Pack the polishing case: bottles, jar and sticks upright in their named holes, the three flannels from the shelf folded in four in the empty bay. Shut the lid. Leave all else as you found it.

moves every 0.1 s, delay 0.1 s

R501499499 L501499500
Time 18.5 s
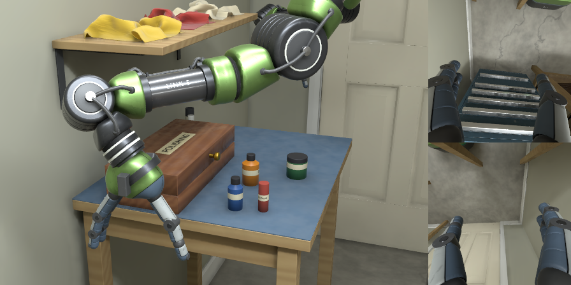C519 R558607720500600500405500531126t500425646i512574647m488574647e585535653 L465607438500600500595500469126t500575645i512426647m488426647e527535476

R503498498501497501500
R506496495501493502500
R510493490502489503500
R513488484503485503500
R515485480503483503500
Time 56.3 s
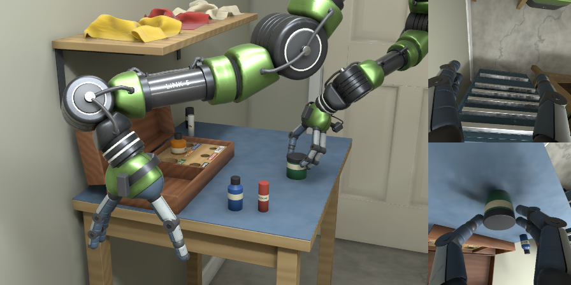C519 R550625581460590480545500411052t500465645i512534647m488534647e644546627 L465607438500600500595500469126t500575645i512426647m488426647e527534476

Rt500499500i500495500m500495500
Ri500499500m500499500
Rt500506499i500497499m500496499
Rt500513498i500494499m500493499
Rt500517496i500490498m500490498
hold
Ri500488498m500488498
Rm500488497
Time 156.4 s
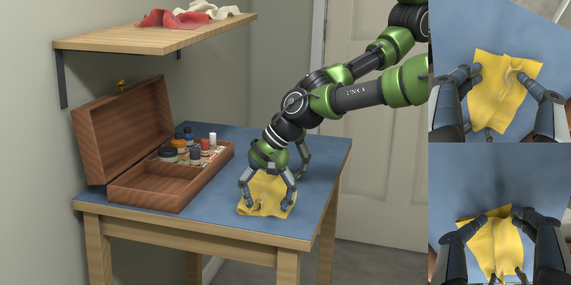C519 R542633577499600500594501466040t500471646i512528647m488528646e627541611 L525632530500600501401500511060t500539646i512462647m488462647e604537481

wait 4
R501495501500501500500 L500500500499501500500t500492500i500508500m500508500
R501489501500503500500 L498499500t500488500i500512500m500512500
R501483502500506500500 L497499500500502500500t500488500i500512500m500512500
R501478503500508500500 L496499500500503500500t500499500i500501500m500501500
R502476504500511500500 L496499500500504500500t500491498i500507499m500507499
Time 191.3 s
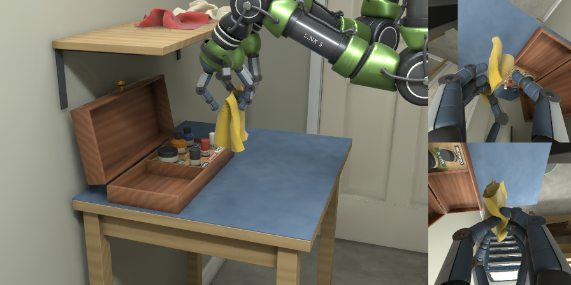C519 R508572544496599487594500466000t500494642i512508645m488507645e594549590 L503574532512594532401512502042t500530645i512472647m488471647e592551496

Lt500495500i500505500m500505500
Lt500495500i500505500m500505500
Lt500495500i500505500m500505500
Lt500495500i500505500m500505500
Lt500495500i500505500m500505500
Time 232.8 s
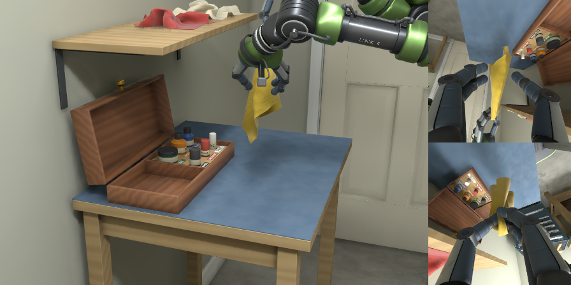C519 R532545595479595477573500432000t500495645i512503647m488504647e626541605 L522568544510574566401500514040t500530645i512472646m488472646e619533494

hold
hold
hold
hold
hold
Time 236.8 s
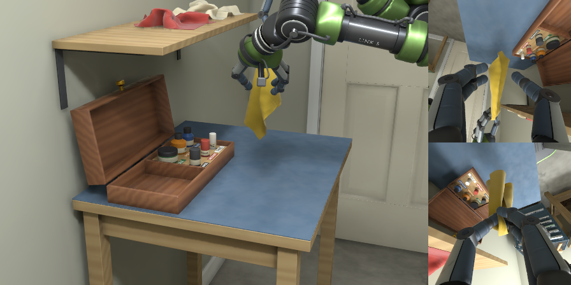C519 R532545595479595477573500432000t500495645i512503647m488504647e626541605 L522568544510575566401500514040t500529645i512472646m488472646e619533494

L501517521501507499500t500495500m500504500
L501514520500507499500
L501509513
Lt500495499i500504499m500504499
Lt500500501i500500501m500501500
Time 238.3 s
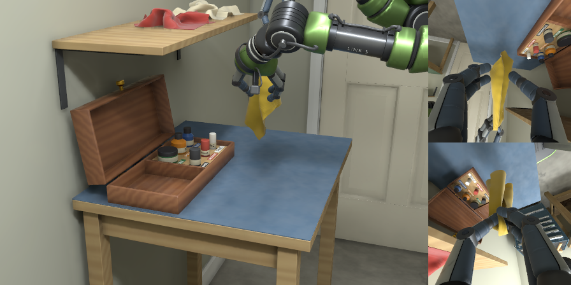C519 R532545595479595477573500432000t500495645i512503647m488504647e626541605 L522573551516574565403501522030t500524645i512477647m488477647e614535491

hold
L501503504500501500500
L502508509499502501500
L503513515498502501500
L503516518497502501500
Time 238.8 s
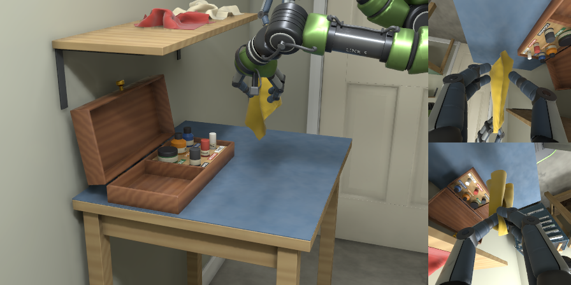C519 R532545595479595477573500432000t500495645i512503647m488504647e626541605 L522575553516575564403501524030t500524645i512477647m488477647e613536489

L503518520497503501500
L503519521497503502500
L503519522497503502500
L504518521496503502500
L504517520496503501500
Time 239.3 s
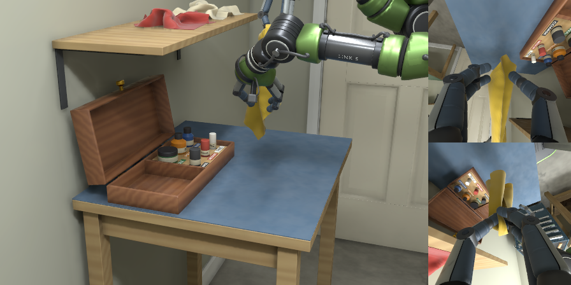C519 R532545595479595477573500432000t500495645i512503647m488504647e626541605 L523584563518578560404500528030t500524645i512477647m488477647e607537485

L503516518497503501500
L502513515498502501500
L503510511
L502506507499501501500
hold
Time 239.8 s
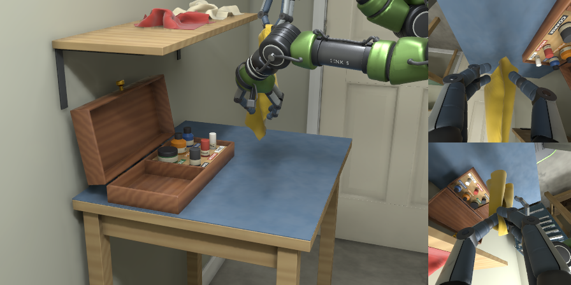C519 R531545595479595477573500432000t500495645i512503647m488504647e626541605 L524589569519580556405500531030t500524645i512477647m488477647e602538484

hold
hold
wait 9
L502500504
L504502508
L506503513
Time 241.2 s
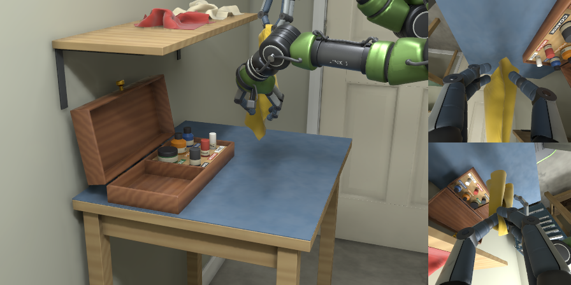C519 R532545595479595477573500432000t500495645i512503647m488504647e626541605 L524590570519581556405500531030t500524645i512477647m488477647e601538484

L507504516
L507504517
L507504516
L505503514
L504503511
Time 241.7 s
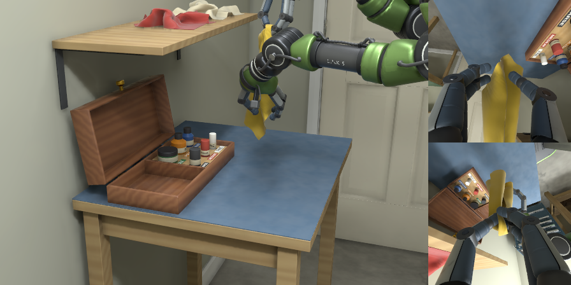C519 R532545595479595477573500432000t500495645i512503647m488504647e626541605 L527592577518581556405500531030t500524645i512477647m488477647e598539483

hold
L502501502
hold
hold
hold
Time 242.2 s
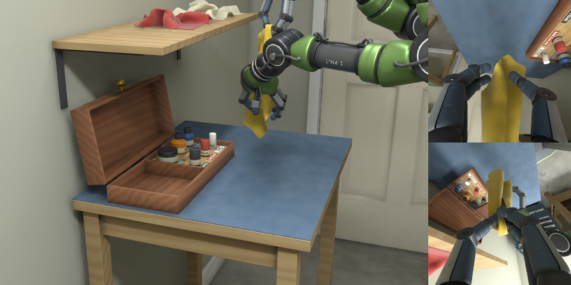C519 R532545595479595477573500432000t500495645i512503647m488504647e626541605 L527592579518581556405500531030t500524645i512477647m488477647e597539483

Lt500495500i500506500m500506500
hold
Lt500495500i500506500m500506500
Lt500495500i500506500m500506500
Lt500495500i500506500m500506500
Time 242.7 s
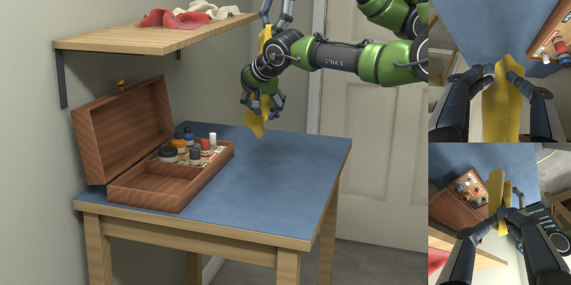C519 R532545595479595477573500432000t500495645i512503647m488504647e626541605 L527592579519581556405500531017t500518645i512484647m488484647e597539483

Lt500495500i500506500m500506500
Lt500495500i500507499m500506499
Lt500495500i500507499m500506499
Lt500495500i500506500m500505500
Lt500495500i500505500m500505500
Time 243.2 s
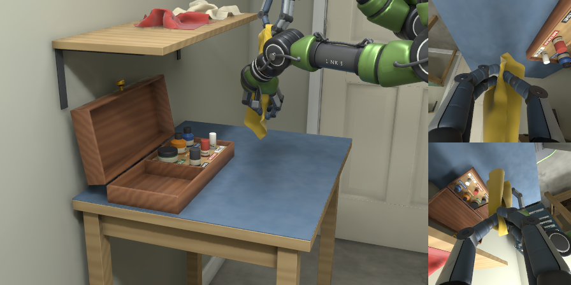C519 R532545595479595477573500432000t500495645i512503647m488504647e626541605 L527592579519581556405500531001t500511646i512493647m488492646e597539483

Lt500495500i500506500m500505500
Lt500494499i500506499m500506499
Lt500497499i500504499m500504500
Lt500490496i500508496m500507497
Lt500484493i500513494m500511495
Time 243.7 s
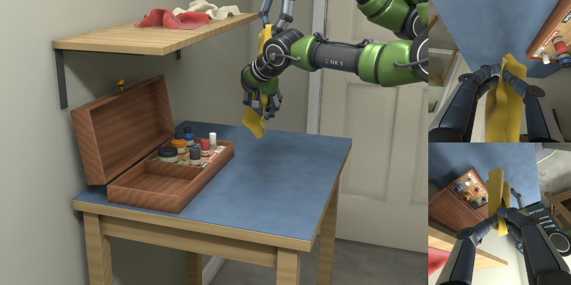C519 R532545595479595477573500432000t500495645i512503647m488504647e626541605 L527592579519581556405500531000t500511647i512494648m488494648e597539483

Lt500479490i500517492m500515493
Lt500480490m500514493
Li500516492
hold
hold
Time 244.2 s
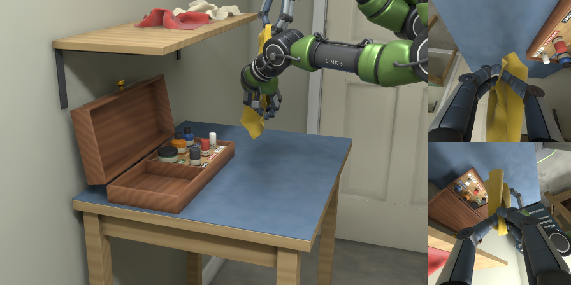C519 R532545595479595477573500432000t500495645i512503647m488504647e626541605 L527592579519581556405500531000t500509646i512495648m488495647e597539483

hold
hold
hold
hold
hold
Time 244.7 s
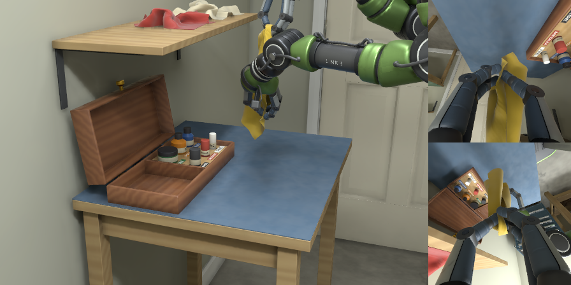C519 R532545595479595477573500432000t500495645i512503647m488504647e626541605 L527592579519581556405500531000t500509646i512495648m488495647e597539483

hold
hold
R501504504501499500500 L498497495498499501500
R501509509501497499500 L494494489496498501500
R501515515501495499500 L489490482494497502500
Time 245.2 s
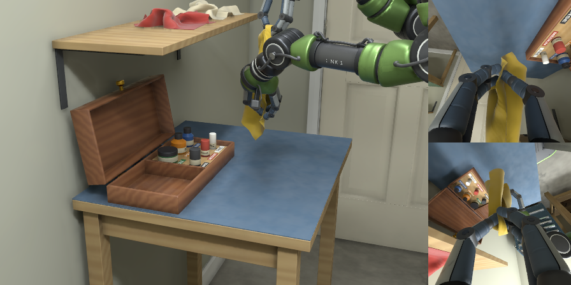C519 R531546597480595478574500433000t500495645i512503647m488504647e627541605 L526591577518582555405500530000t500509646i512495648m488495647e597539483

R500519518501494499500 L486488477493496502500
R498523518501494499500 L484485476492495503500
R497525516501493499500 L483483476491495503500
R495527513502493499500 L482481478490495503500
R494527512502492500500 L482480479489495502500
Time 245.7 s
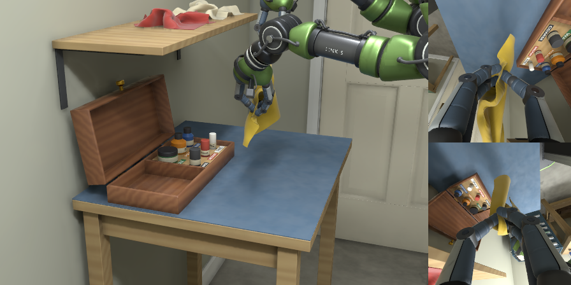C519 R530556604484596477580499440000t500495645i512503647m488504647e631540603 L519585567511588545403500524000t500509646i512495648m488495647e598539485

R493528510501492500500 L482478481489495502500
R493528509501493500500 L483477482489495502500
R493527506501493500500 L483477485490495503500
R493524504501494500500 L485478488490496502500
R493520503501495500500 L488481491492496502500
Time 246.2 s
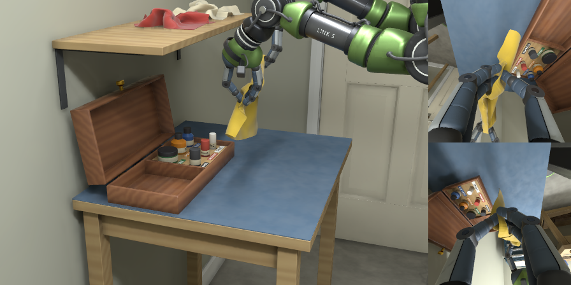C519 R527568607487597477586500450000t500495645i512503647m488504647e631540602 L511576559505595532401500517000t500509646i512495648m488495647e594540489

R495515502501496500500 L492485493493497501500
R497509501 L495491496
L498495498
hold
hold
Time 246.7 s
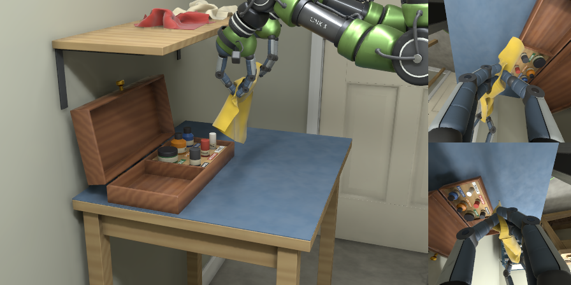C519 R525572608488597478588500453000t500495645i512503647m488504647e630541602 L509572558504596526401500514000t500509646i512495648m488495647e591541491

hold
hold
hold
hold
hold
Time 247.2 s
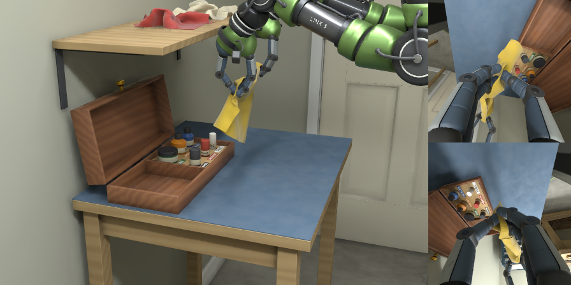C519 R525572608488597478588500453000t500495645i512503647m488504647e630541602 L509572557504596526401500514000t500509646i512495648m488495647e591541491

hold
hold
hold
hold
hold
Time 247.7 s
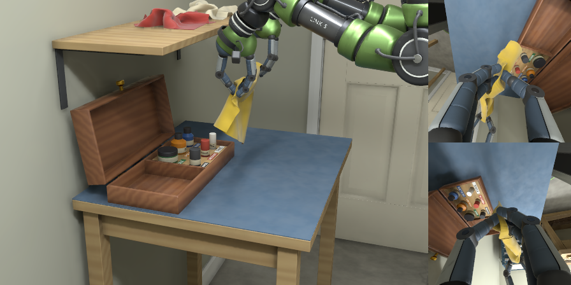C519 R525572608488597478588500453000t500495645i512503647m488504647e630541602 L509572557504596526401500514000t500509646i512495648m488495647e591541491

hold
hold
hold
hold
hold
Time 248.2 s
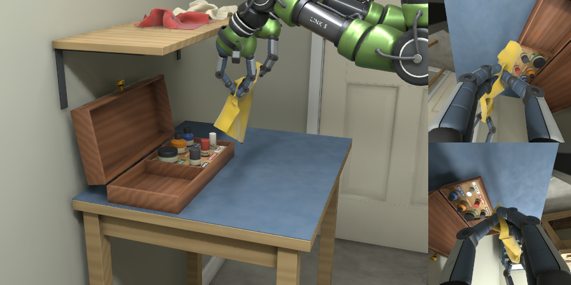C519 R525572608488597478588500453000t500495645i512503647m488504647e630541602 L509572557504596526401500514000t500509646i512495648m488495647e591541491

hold
hold
hold
hold
hold
R501505499 L501506499
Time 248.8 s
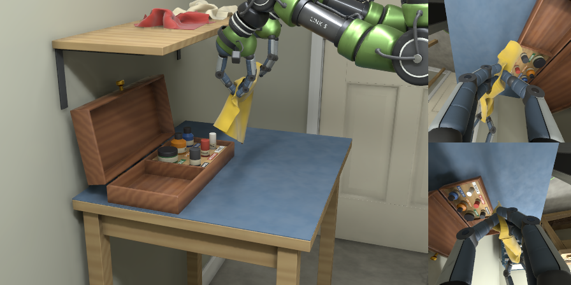C519 R525572608488597478588500453000t500495645i512503647m488504647e630541602 L509572557504596526401500514000t500509646i512495648m488495647e591541491

R501512498 L502512498
R501520497 L502521496
R500525496 L502525495
R500527496 L502529494
R501528495 L503529495500500501500
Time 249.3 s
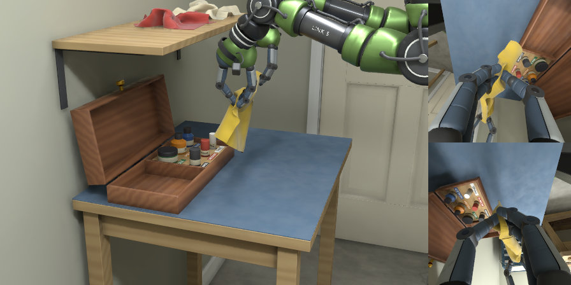C519 R525581607488597478588500453000t500495645i512503647m488504647e632540602 L509581556504596526401500514000t500509646i512495648m488495647e593540489

R504528495 L506528494
R508527494499500501500 L510527493
R512525493 L514525491
R516523491498500501500 L518523490
R519520491498500501500 L521521490
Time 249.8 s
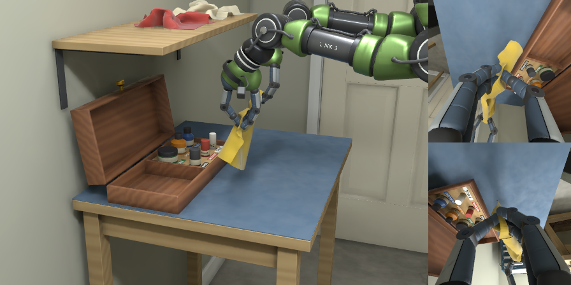C519 R528592604487596476588500453000t500495645i512503647m488504647e637539602 L513593553504597526401500514000t500509646i512495648m488495647e599539485

R521518490498500502500 L523519490
R522518490498500502500 L523518490
R522518491498500502500 L522519490
R522518491497500501500 L522520491
R522519491497501501500 L521521491499499500500
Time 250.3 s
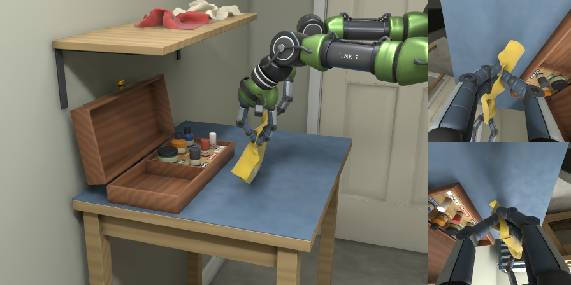C519 R537600600485595473588500453000t500495645i512503647m488504647e646536602 L522601549503596526401500514000t500509646i512495648m488495647e605536479

R521520491497501501500 L520522491
R520520491 L519522491
R520520492498501501500 L519522491499500500500
R520520492497501502500 L519522491499499500500
R520520491 L519522492498499500500
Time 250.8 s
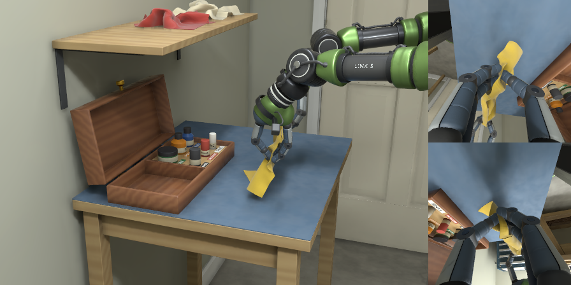C519 R545609597483594470587500452000t500495645i512503647m488504647e653534603 L531611545503597525401500513000t500509646i512495648m488495647e608534473

R520520491497500502500 L519523492
R520520491 L519523492
R520521492498501501500 L519523491499499500500
R520521492498501501500 L519522491
R520521492497501501500 L518522492499499500500
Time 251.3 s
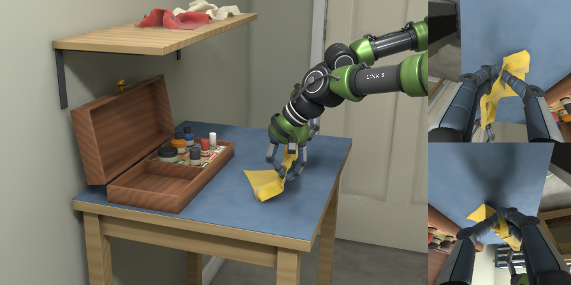C519 R554618593481592467587500451000t500495645i512503647m488504647e658531605 L539621542503597523401500512000t500509646i512495648m488495647e608532468

R518519492497501502500 L517521493
R516517493 L516519493499500500500
R514514494498500501500 L513516494
R511511495 L510512495499500500500
R506507497 L506507497
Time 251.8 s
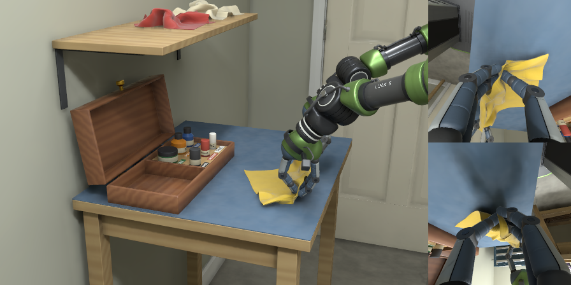C519 R561625590479591464587500450000t500495645i512503647m488504647e661530607 L546629539503598522401500511000t500509646i512495648m488495647e605532464

hold
L501501500
hold
hold
R500499500
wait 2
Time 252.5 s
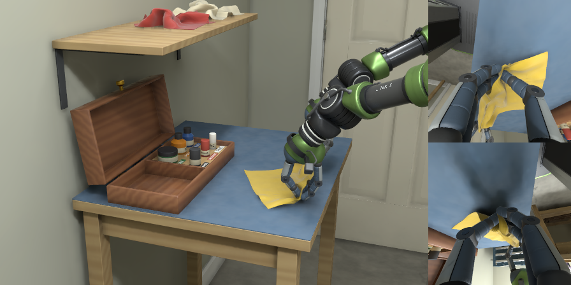C519 R561626590479591464587500450000t500495645i512503647m488504647e661530608 L546630539503598521401500511000t500509646i512495648m488495647e604532464

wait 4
Rm500488494
Rt500510494i500493495m500494496 Lt500488493i500509494m500508495
Rt500496499i500506499m500506499 Lt500501497i500496497m500495498
Rt500485500i500514499m500515500 Lt500511499i500486499m500486499
Rt500482501i500517500m500516501 Lt500514500i500484500m500484500
Ri500514501m500512501 Lt500512501
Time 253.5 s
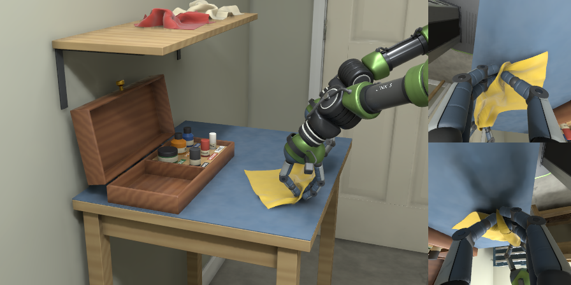C519 R561626590479591464587500450015t500483645i512514646m488516646e661530608 L546630539503598521401500511016t500517645i512485646m488485646e604532464

Rt500494501i500507501 Lt500505501m500494501
Rt500499500m500502500 Li500498500
hold
hold
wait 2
R500500500500501500500
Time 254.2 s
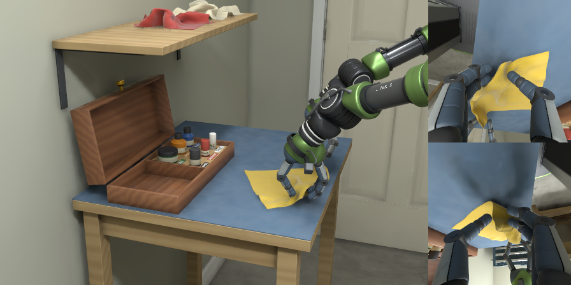C519 R561626590479591464587500450026t500478645i512521647m488521647e661530608 L546630539503598521401500511027t500522646i512479646m488478647e604532464

R499501500
hold
hold
hold
hold
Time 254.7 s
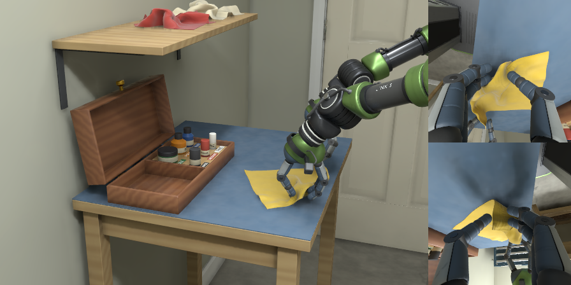C519 R561626590479591464586500450026t500478645i512521647m488521647e661530608 L546630539503598521401500511027t500522646i512479646m488478647e604532464

R501494504 L500495499
R502487508 L500489498
R499480511501499500500 L499483496499499500500
R494477511503497499500 L497479496499498500500
R484480508506495497500 L494480496498494500500
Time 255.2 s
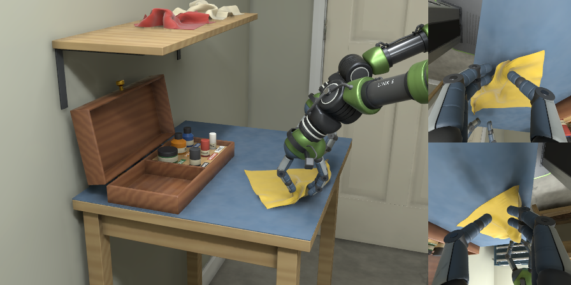C519 R561621593480591465587500451026t500478645i512521647m488521647e663528603 L546625538502598521401500510027t500522646i512479646m488478647e606531462

R475486504508493496500 L490483496497491500500
R468492501510493495500 L487490498496488500500
R465495499510492495500 L485497500496487500500
R464497497510492495500 L485502501495486499500
R465498496510492496500 L486503501495485499500
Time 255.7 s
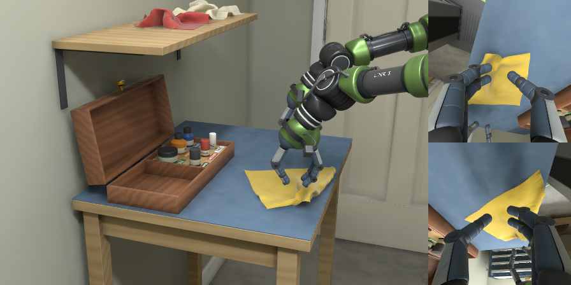C519 R548617593489596476592500461026t500478645i512521647m488521647e652534607 L541621537500599516400501494027t500522646i512479646m488478647e605532465

R466501495510493496500 L486503500495485499500
R467504494510493496500 L487503500495486500500
R468508492509493496500 L487503500495486500500
R470512490508493496500 L487503500495486499500
R472515489507494496500 L487505501495485499500
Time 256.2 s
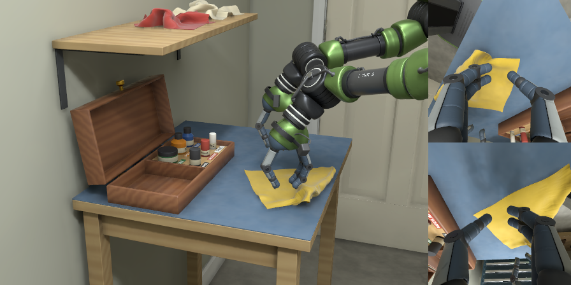C519 R534619591497599489596500471026t500478645i512521647m488521647e634540607 L535622537498600509404501472027t500522646i512479646m488478647e600536472

R474518489507494497500 L489507500495485498500
R476518490506495497500 L492509501496486498500
R479517491505495498500 L495511500497488498500
R483513492504496498500 L498511500497490497500
R487510493503497499500 L499510500498493498500
